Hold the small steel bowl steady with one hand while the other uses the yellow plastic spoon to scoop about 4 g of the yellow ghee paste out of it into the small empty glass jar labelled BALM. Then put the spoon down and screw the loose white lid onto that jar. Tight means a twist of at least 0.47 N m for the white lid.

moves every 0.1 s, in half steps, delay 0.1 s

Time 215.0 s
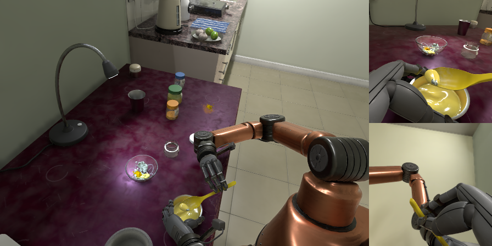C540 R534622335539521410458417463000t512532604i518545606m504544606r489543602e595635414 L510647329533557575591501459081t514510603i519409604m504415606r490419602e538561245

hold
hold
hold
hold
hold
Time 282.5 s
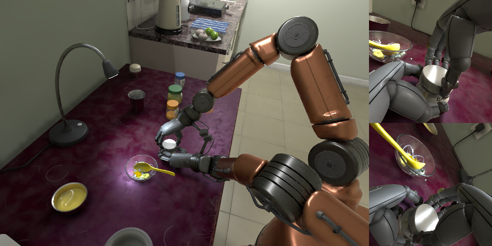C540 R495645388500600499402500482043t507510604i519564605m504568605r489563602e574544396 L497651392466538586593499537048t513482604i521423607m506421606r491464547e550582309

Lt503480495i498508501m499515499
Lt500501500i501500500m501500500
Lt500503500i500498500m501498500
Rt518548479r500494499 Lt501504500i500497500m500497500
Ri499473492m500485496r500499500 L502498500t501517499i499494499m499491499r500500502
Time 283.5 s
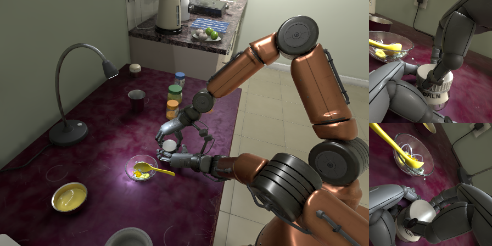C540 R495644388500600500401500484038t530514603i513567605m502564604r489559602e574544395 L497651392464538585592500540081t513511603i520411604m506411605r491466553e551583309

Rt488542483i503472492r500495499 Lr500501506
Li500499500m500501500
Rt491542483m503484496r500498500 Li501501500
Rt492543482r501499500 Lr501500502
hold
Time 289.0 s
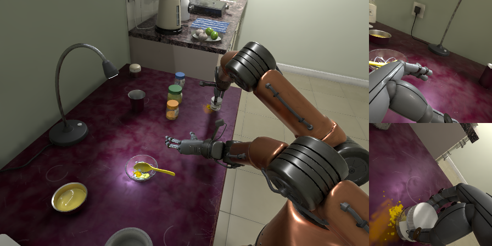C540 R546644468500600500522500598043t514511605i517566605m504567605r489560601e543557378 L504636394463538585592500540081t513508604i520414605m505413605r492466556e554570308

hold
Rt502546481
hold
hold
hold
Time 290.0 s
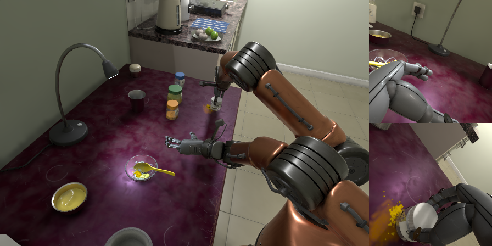C540 R546644468500600500522500598043t514510605i517566605m504567605r489560601e542557378 L504636394463538585592500540081t513508604i520414605m505413605r492466556e554570308

Rt500498500i500502500m500502500r500502500
Rt500497500i500504500m500504500r500504500
Rt500490499i500510500m500511500r500513500
Rt499485499i500518500m500517500r500517501
Rt499491500i500511500m500510500r500515500
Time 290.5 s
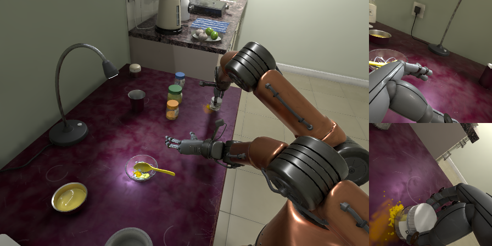C540 R546644468500600500522500598059t514502604i518573606m503575606r489569602e542558378 L504636394463538585592500540081t513508604i520414605m505413605r492466556e554570308

Rt499498500i500503499m500503499r501509500
hold
Rt500502500m500499500
Rt500501500
hold
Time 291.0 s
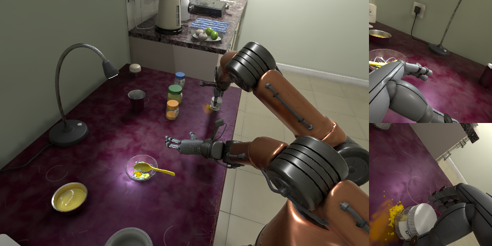C540 R546644468500600500522500598071t513497604i518580605m503581605r490581602e542558378 L504636394463538585592500540081t513508604i520414605m505413605r492466556e554570308

hold
hold
R500494500 L502496500
R500486500 L504492501
R500468498 L508484502
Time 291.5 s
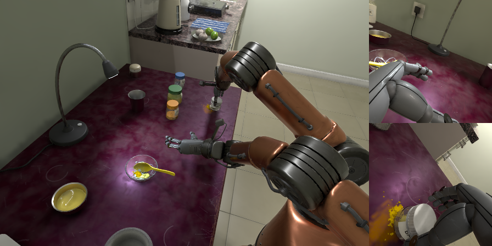C540 R546644468500600500522500598070t513498604i518580605m503581605r490581602e542557378 L504635394463538585592500540081t513508604i520414605m505413605r492466556e554570308

R502448499 L509476504
R502430499 L513470505
R500416500 L515468506
R500408500 L513468505
R502408499 L513470505
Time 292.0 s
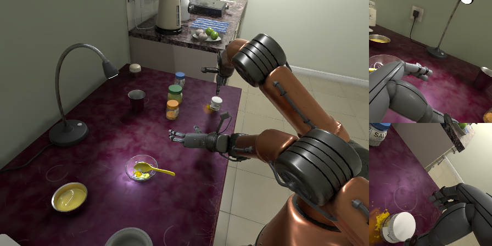C540 R546626468500600500522500598070t513498604i518580605m503581605r490581602e545551373 L507628395463538585592500540081t513508604i520414605m505413605r492466556e556566308

R502422499 L511474505
R502444500 L509482504
R500468500 L506488501
R500488500 L502494500
hold
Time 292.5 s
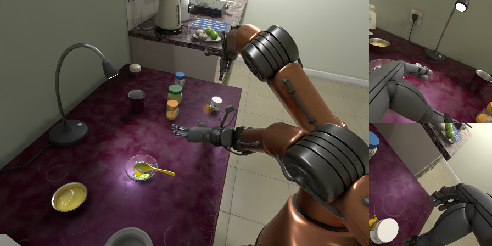C540 R546610468500600500522500598070t513498604i518580605m503581605r490581602e548545369 L509623396463538585592500540081t513508604i520414605m505413605r492466556e558562307

hold
hold
hold
hold
hold
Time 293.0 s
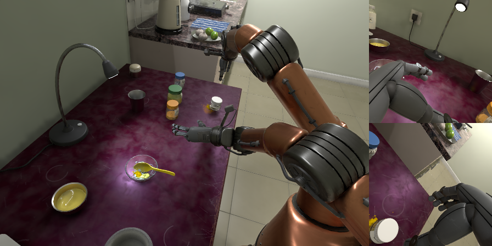C540 R546611468500600500522500598070t513498604i518580605m503581605r490581602e548545369 L509623396463538585592500540081t513508604i520414605m505413605r492466556e558562307

hold
hold
hold
hold
hold
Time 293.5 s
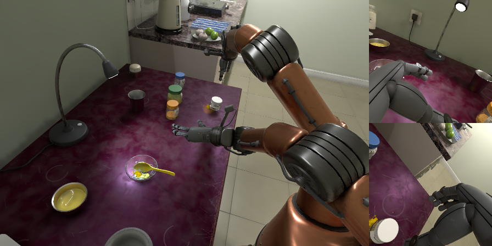C540 R546611468500600500522500598070t513498604i518580605m503581605r490581602e548545369 L509623396463538585592500540081t513508604i520414605m505413605r492466556e558562307

hold
hold
hold
hold
hold
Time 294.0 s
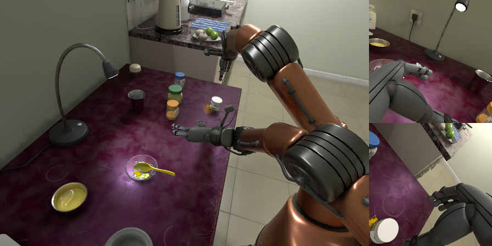C540 R546611468500600500522500598070t513498604i518580605m503581605r490581602e548545369 L509623396463538585592500540081t513508604i520414605m505413605r492466556e558562307

hold
hold
hold
hold
hold
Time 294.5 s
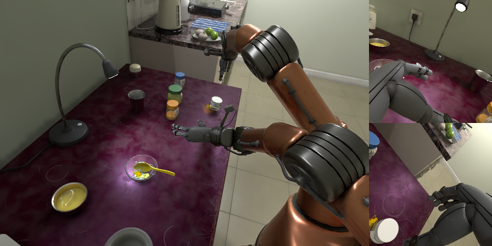C540 R546611468500600500522500598070t513498604i518580605m503581605r490581602e548545369 L509623396463538585592500540081t513508604i520414605m505413605r492466556e558562307

hold
hold
hold
hold
hold
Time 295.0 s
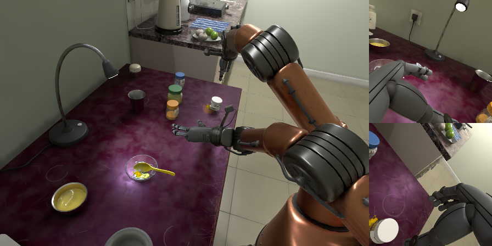C540 R546611468500600500522500598070t513498604i518580605m503581605r490581602e548545369 L509623396463538585592500540081t513508604i520414605m505413605r492466556e558562307

done
